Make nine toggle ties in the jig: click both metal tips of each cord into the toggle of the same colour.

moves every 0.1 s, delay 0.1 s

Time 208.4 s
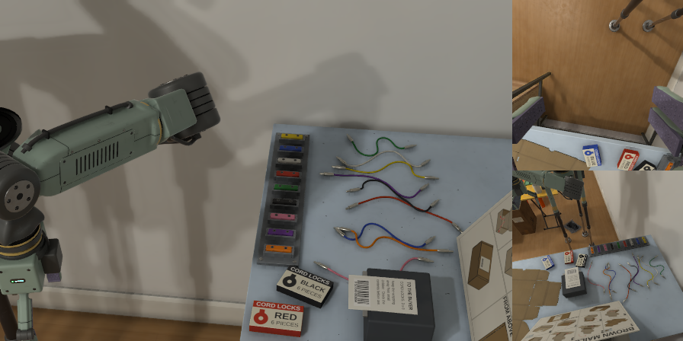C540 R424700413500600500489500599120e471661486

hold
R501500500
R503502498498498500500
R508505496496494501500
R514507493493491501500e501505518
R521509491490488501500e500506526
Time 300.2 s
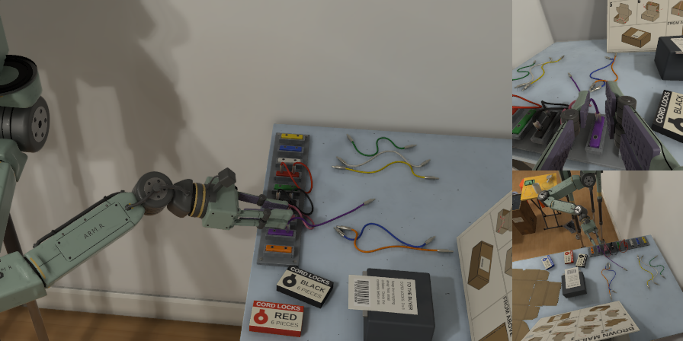C540 R511730501593535513508516402020e381722438

R521491508534525529500
R522495509534530527500
R522497511532533525500
R521499512529535523500e560487521
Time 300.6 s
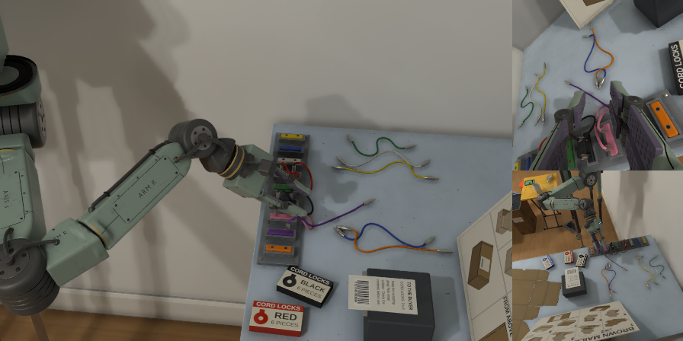C540 R520726504575566506458554427035e409709439

R522499513528538522500
R523499514525541521500
R522500515522542519500
R523501517520544519500e548488537
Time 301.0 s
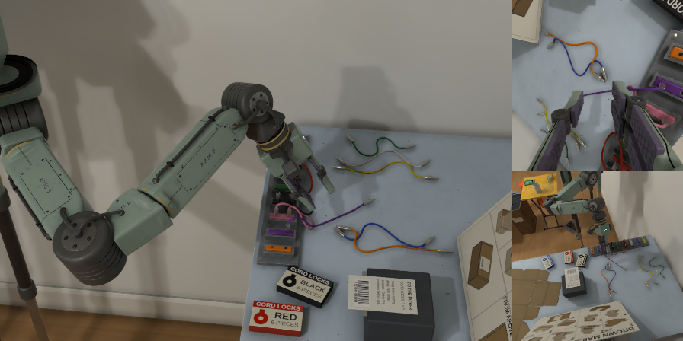C540 R530726510550586500414550488036e434704450

R524502517518544518500e545486540
R526503518515546517500
R527505520512547517500
R528507521509545517500
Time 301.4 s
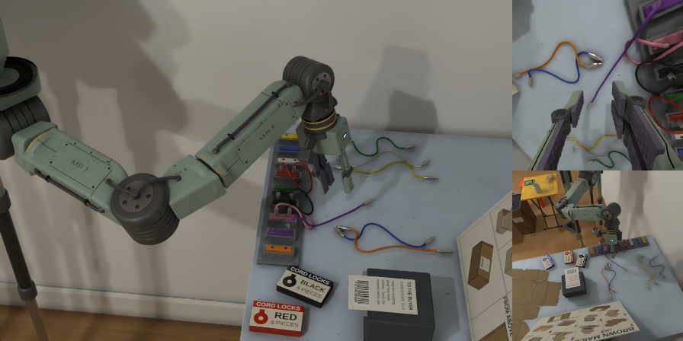C540 R540727518524597499420520557036e454699467

R528512520506540515500
R528515518504534512500e527488557
R523514514502522508500e517489546
R516511509500511503500
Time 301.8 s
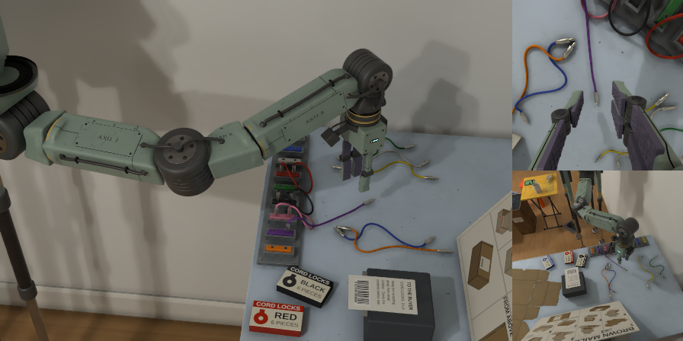C540 R552732527500600501460499592036e469695493

R508507503
hold
hold
hold
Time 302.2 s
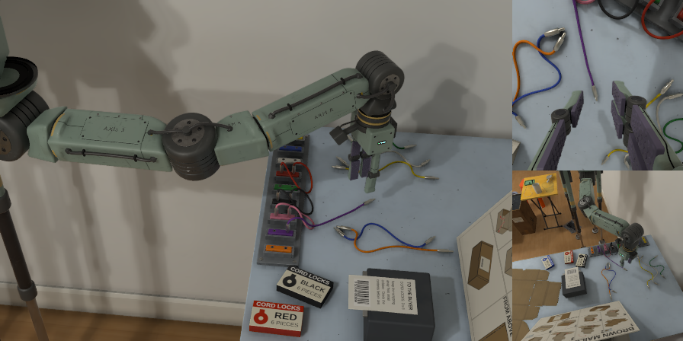C540 R555734529499600501465499594036e472693501

R501501499
hold
R501508498500495500482
R502521495500486500500
R502530494500484500500
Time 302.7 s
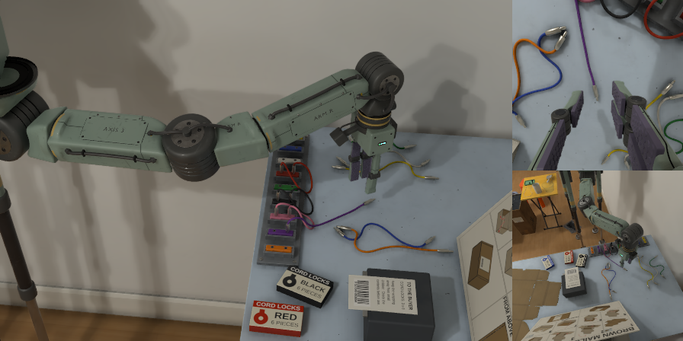C540 R555735529500600501462499593036e471694501

R500530496500490500500
R500522500500497499500
R500513500
R500506500500500500482
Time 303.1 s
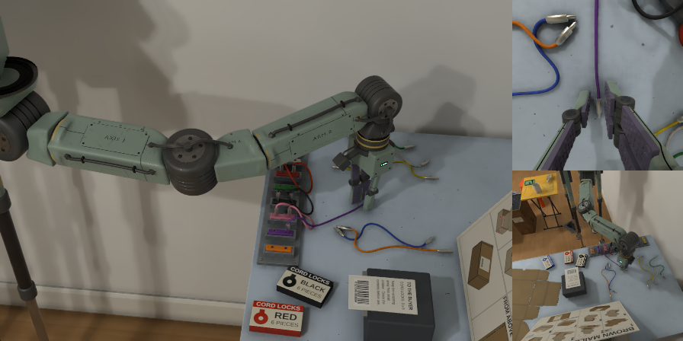C540 R555747527500600500449500586018e471700499

hold
hold
hold
hold
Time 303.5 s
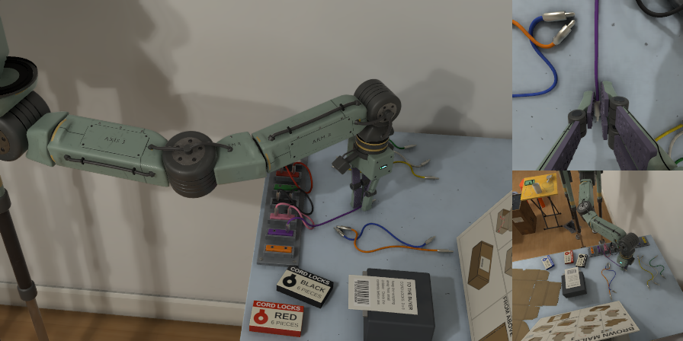C540 R555748527500600500449500586007e471701499

hold
hold
hold
R499495499500500499500
R497487498499497498500
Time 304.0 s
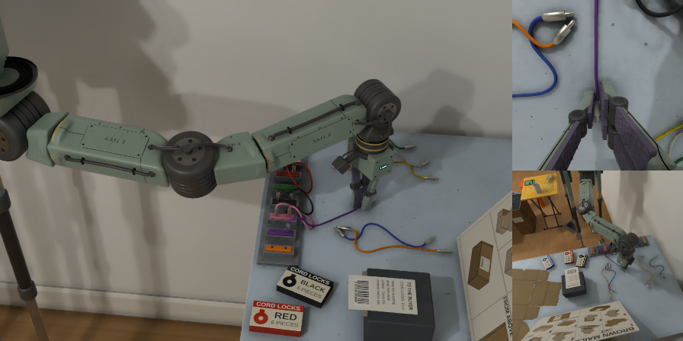C540 R555748527500600500449500586007e471701499

R491479494498486492500e489496469
R485475491496475486500e478501450
R480478487494466481500e471503441
R478481485490459479500
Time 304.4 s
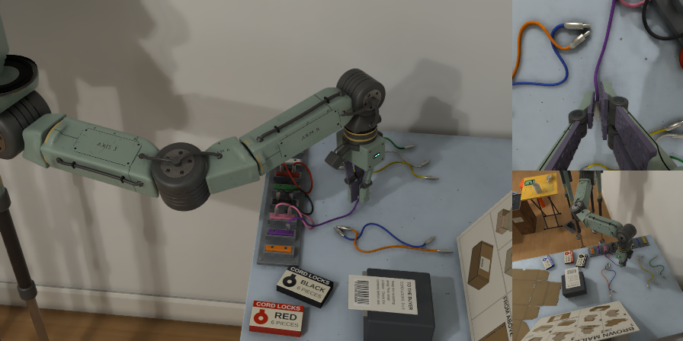C540 R552740525513599498433510574007e466700486

R476484484486455478500
R476486485484456478500
R476489487482458478500e453506454
R476490486479458477500
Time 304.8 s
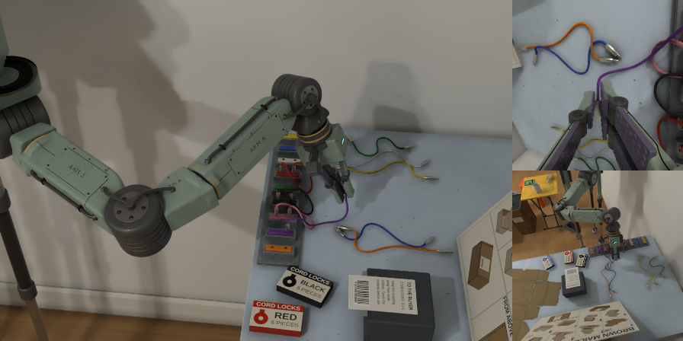C540 R542733518546589498413545518007e449704462

R476491486476460476500
R476492487474462474500
R476493488472465473500e436510470
R476493488472468472500e433509476
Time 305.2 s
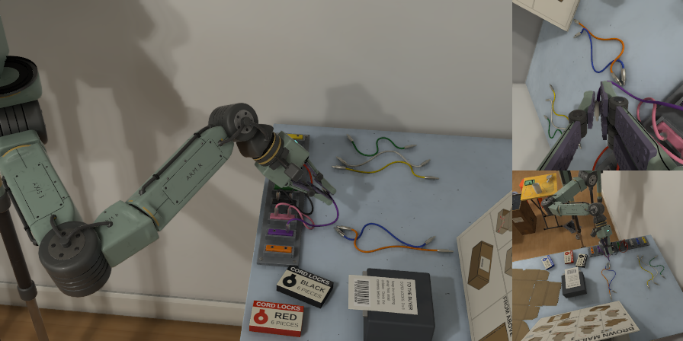C540 R532729512574567507444567451007e425708445

R474494487470471470500
R473495487468474468500
R471497487467480466500
R470499488467485465500
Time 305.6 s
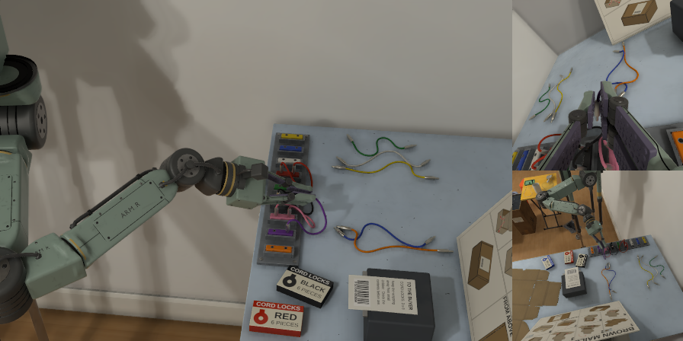C540 R520726507592534520502546411007e395713437

R470509490474491470500
R473520492484496479500
R482523496492499489500
R493519499
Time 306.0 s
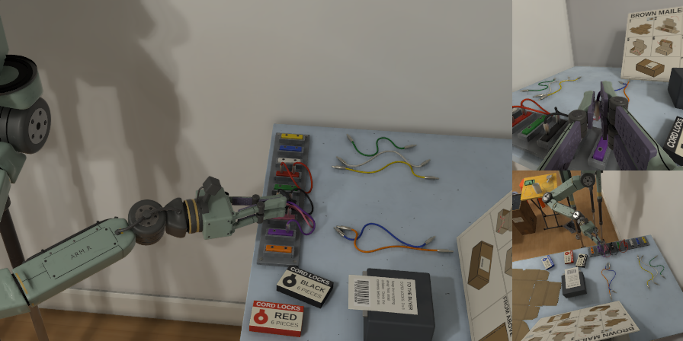C540 R507730502596502527526503404007e368735445

R500513500
R501506499
R500501499500500500500
hold
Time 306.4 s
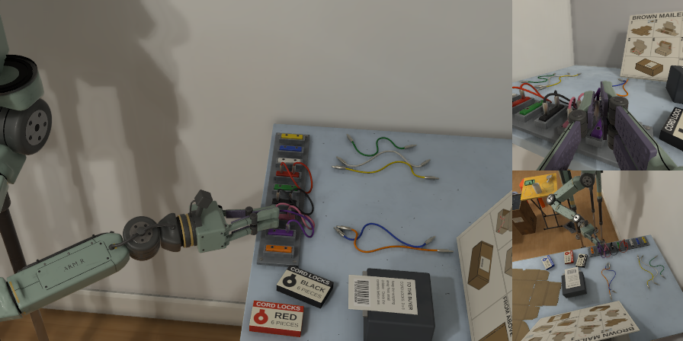C540 R506735502596500527527500404007e364741448

hold
R501501499501499500500
R501502498
R500503498
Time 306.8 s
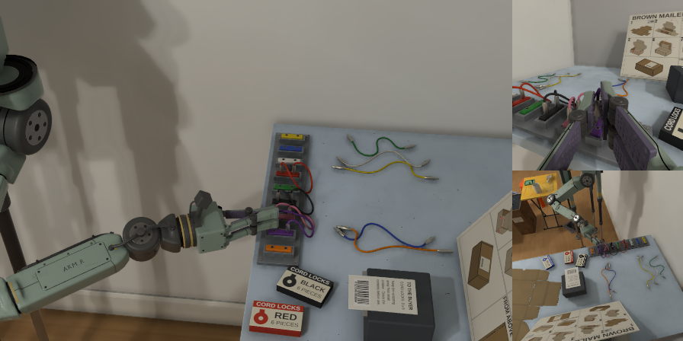C540 R506736502596500527527500404007e364741449

R500505499
R500506500
R500507500
R500509500
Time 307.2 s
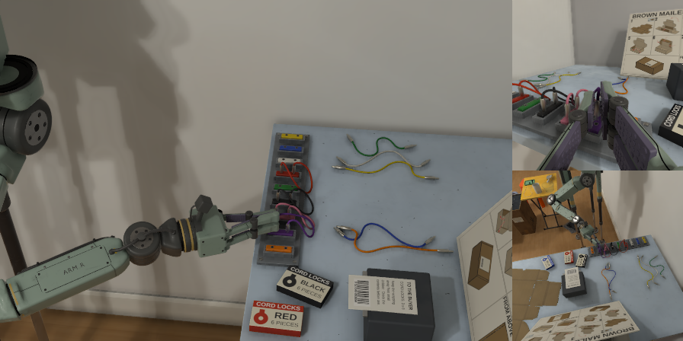C540 R506737501596500527527501404007e364742449

R500511499
R500512498
R501512498
R501510498
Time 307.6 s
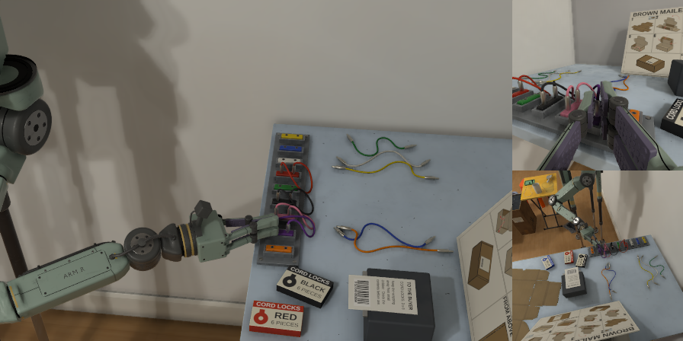C540 R505740502596498528528500404007e362745452

hold
hold
R501504498
R501501498500500503513
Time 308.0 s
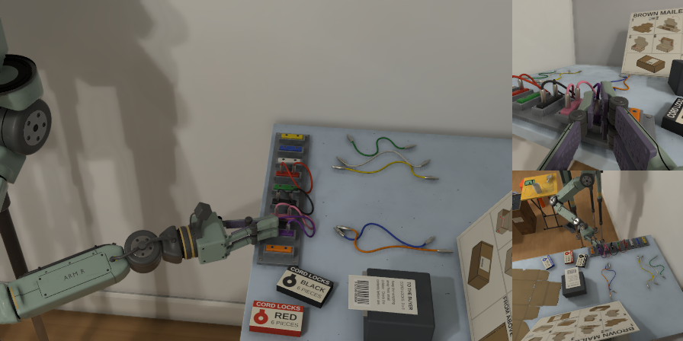C540 R505741502596497528528500404007e362746453

R501500498
hold
hold
hold
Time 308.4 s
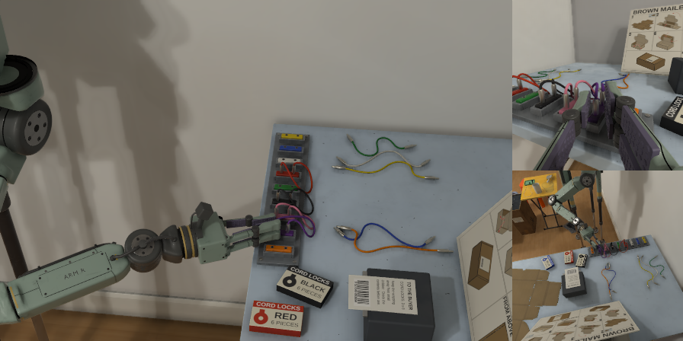C540 R506741501596500528528501404020e363744451

hold
hold
R497494499499501503500
R495486499498501507500e504466480
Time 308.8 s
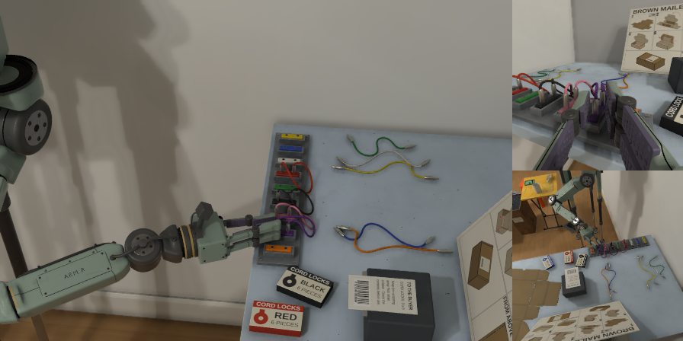C540 R506741501596501528528501404020e363744451

R501479501497501515500e522435465
R509474506497501523500e543407460
R516474514500504528500e561397470
R524479525507511533500
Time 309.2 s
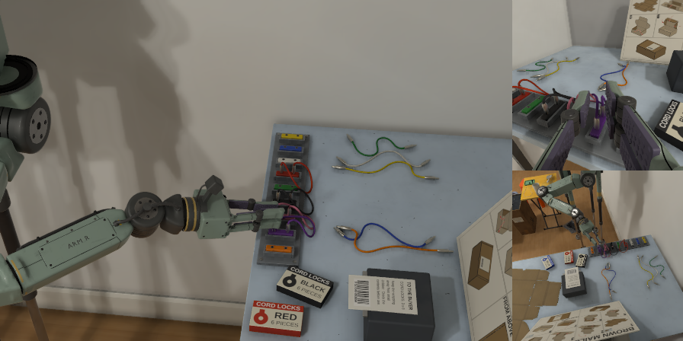C540 R507731502593526526525504403020e372717438

R531487535513518536516
R533493544516523535500
R531496550516527533500
R529499553515528530500
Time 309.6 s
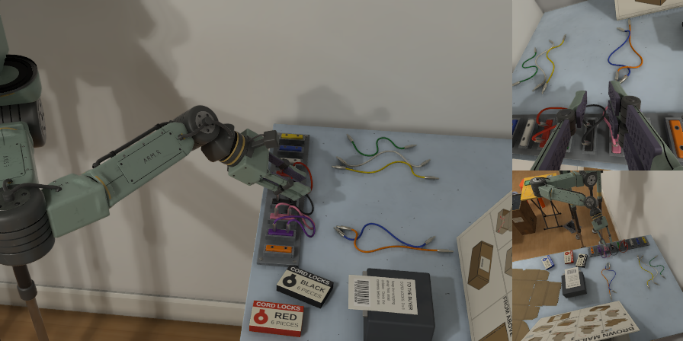C540 R521726518574566512490528405031e412682440

R529500556514529528500e584482561
R528502556512530526500e573488567
R528502556511530524500e564496572
R528504556510529522500e555504575
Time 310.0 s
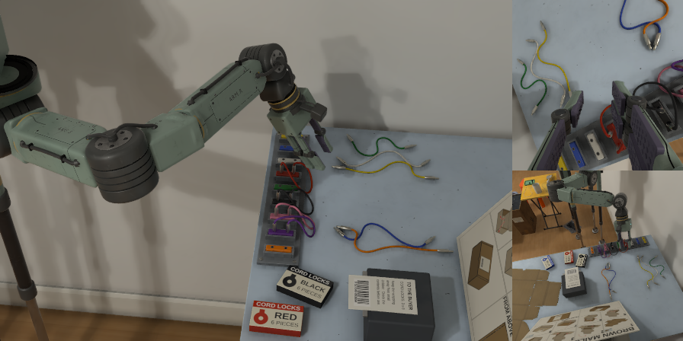C540 R533726542543590501438530427036e448673465

R527506554508526519500e545508576
R527508553506524517500e536511578
R527509550504521514500e528512581
R523511540503514510500
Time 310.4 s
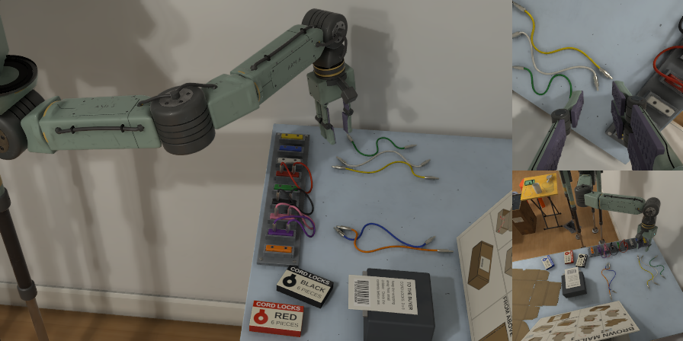C540 R544728565515599500410514460036e468676499

R520511534502510508500
R519511527501507505500
R515510522500503502500
R511508514
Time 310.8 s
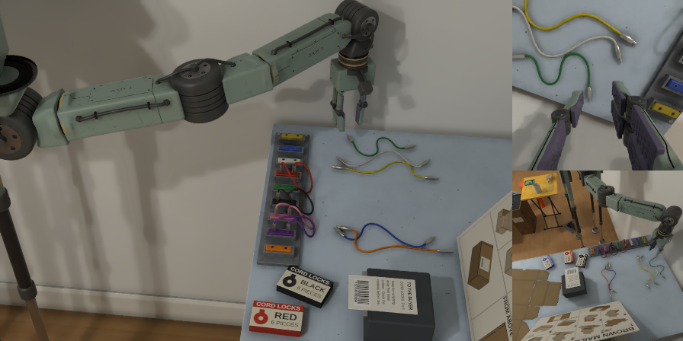C540 R552732579502600502404503473036e473682529

hold
hold
R502500499500500499500
hold
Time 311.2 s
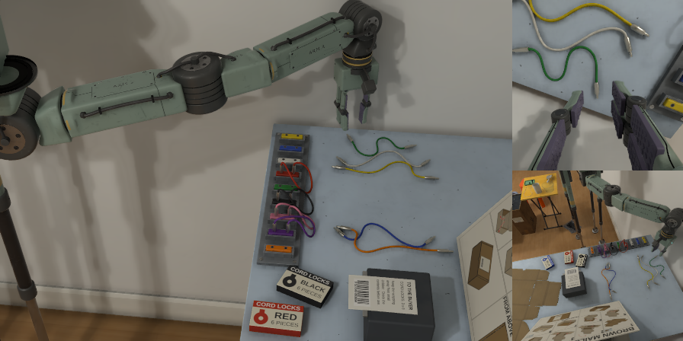C540 R554734582503600501404504473036e473684539

hold
R503515497500499499482
R505529496500498499500
R504533497500498500500
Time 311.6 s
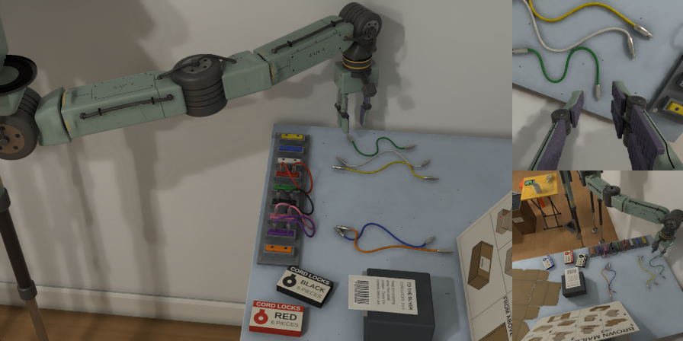C540 R555738581504600501404504472034e473685538

R501527500
R500517500
R500509500
R500504500
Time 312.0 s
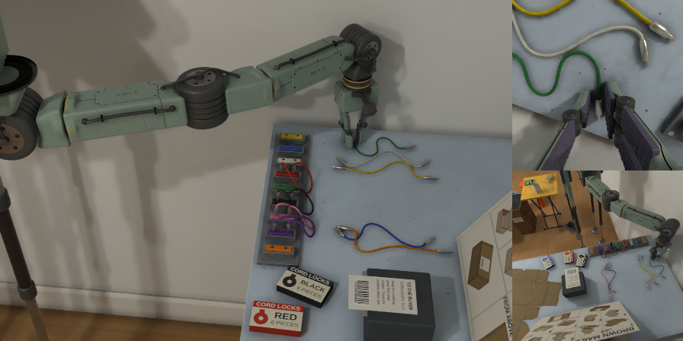C540 R555748581504600502404504471018e474691536

R500503500
hold
R500503500500500500482
hold
hold
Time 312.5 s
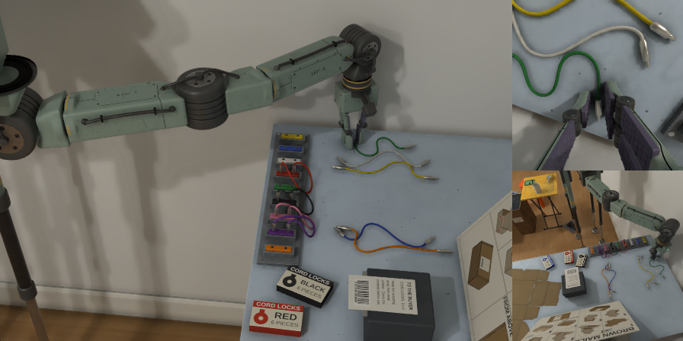C540 R555748581504600501404504471017e474691536

hold
hold
hold
hold
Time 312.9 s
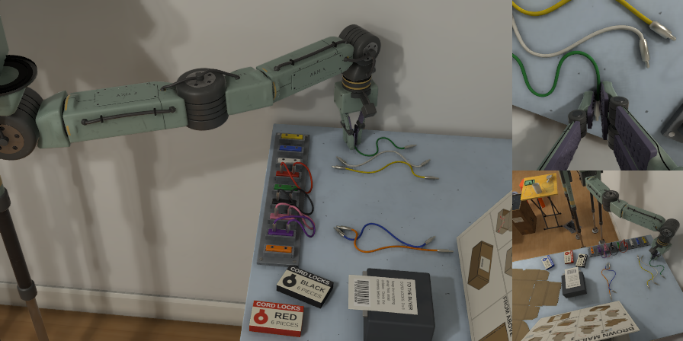C540 R555748581504600501404504471007e474691536

hold
R501495499
R501486498
R500470495500498498500e498481488
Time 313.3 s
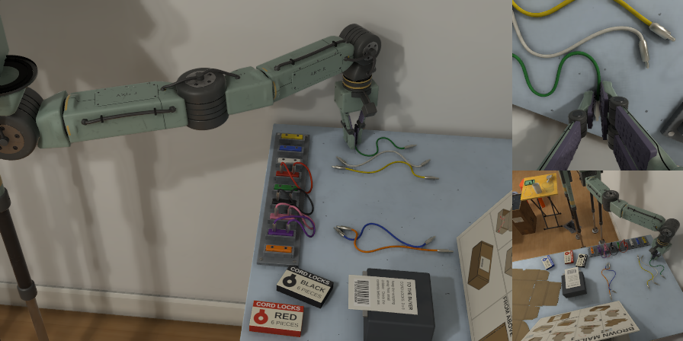C540 R555747580504600501404504471007e474691536

R498457489499496495500e499472474
R497450477498493491500
R496449466497490487500
R494456454496487484500
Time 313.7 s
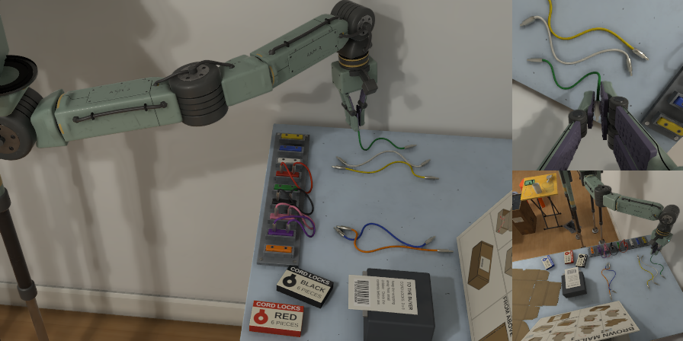C540 R555728574515599500408514463007e473680524

R492464446494486482500e477471424
R491473441492485480500e469475424
R490480439490484479500e462482427
R488487437488483478500e459498428
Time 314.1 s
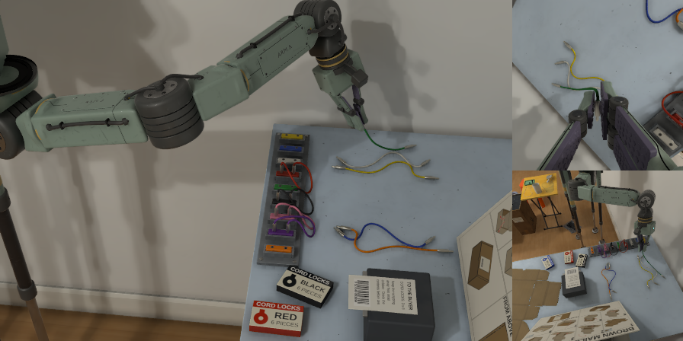C540 R551714550543590496425534443007e464668492

R487491436485483477500e454508430
R484494437483484475500e447506436
R479496442480485473500
R469498463475486472500
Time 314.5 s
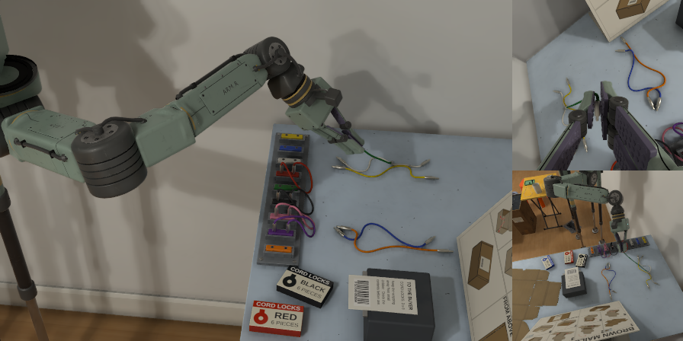C540 R545710523574567492456539419007e444669463

R463499489473487471500
R461504515472490470500e491515489
R463510537474493471500
R466522545479496475500
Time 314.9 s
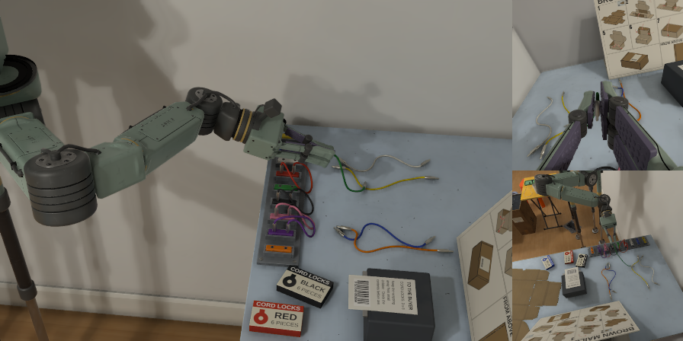C540 R529710521596526489485516402007e428672450

R468535540485498481500
R475544527492500489500
R482547515
R492538506
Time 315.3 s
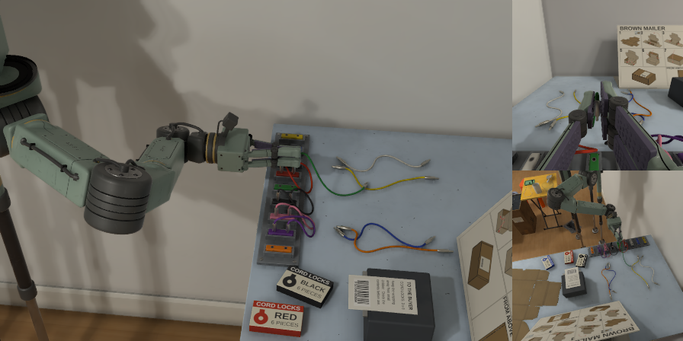C540 R517726535599500489489500401007e446686459

R497527502500500500500
R499513501
R500505500
hold
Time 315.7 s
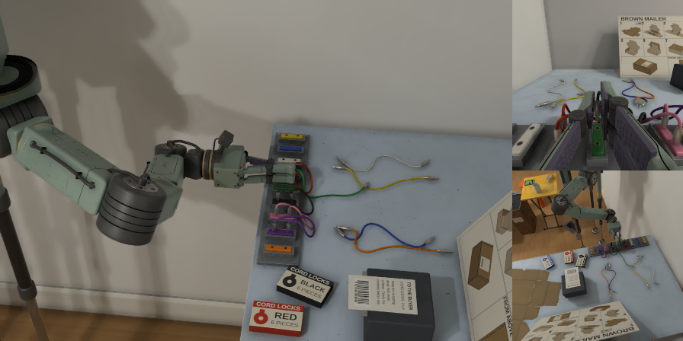C540 R515735536599500489489500401007e450694462

hold
hold
hold
hold
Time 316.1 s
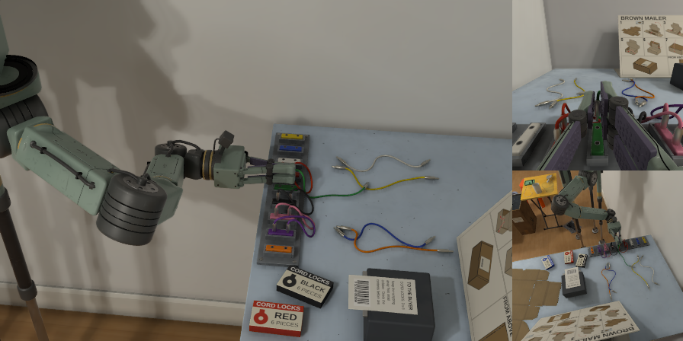C540 R515735536599500489489500401007e450694462

hold
hold
R499503500
R499506500
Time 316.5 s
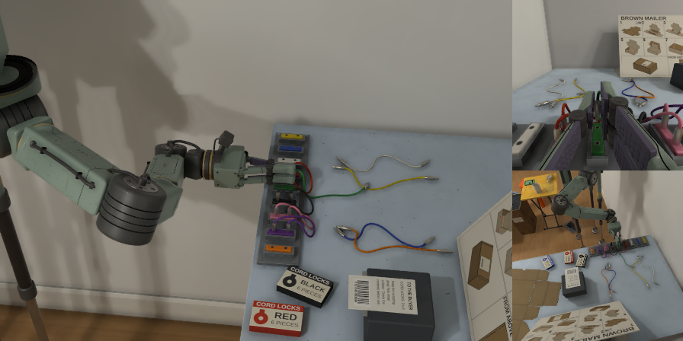C540 R515735536599500489489500401007e450694462

R499508500
R500508500
R499510500
R498511499
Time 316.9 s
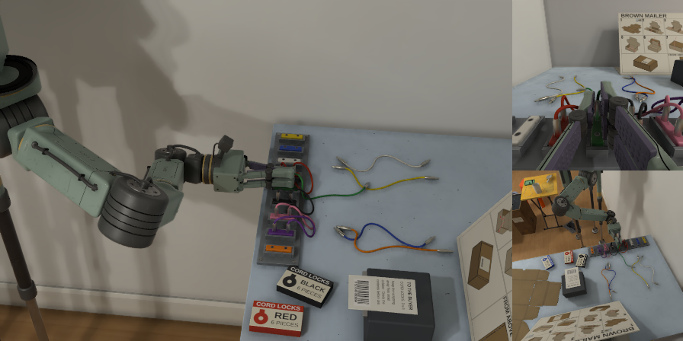C540 R515739536599500489489500401007e450696463

R498512500
R499512500
hold
hold
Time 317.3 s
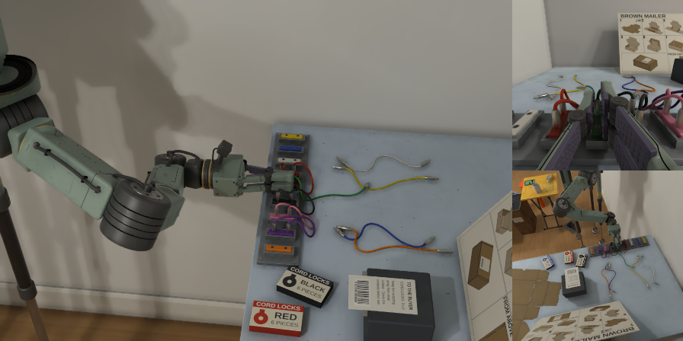C540 R515741536599497489489500401007e451699463

hold
hold
hold
hold
